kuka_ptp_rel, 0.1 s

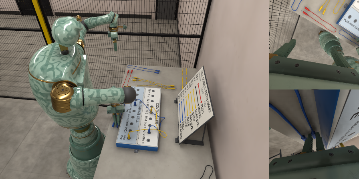R joints 83 -8 -130 99 -131 112 6, 265 -92 18, 2 -64 -77, 93 -27 24, 11. L joints -9 89 36 127 157 -139 92, 301 407 325, 0 0 -100, 0 -100 0, 110. Torso joints 408. Base. Camera 309 -888 1024, 7 74 -67, 99 -12 -2

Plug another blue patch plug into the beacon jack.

R: PTP_REL {A1 1.84, A2 0.25, A3 1.17, A4 2.03, A5 0.95, A6 0.99, A7 0.15}
R: GRIP(0.0)
L: PTP_REL {A1 0.01, A2 -0.06, A3 0.02, A4 0.02, A5 0.05, A6 -0.09, A7 0.06}
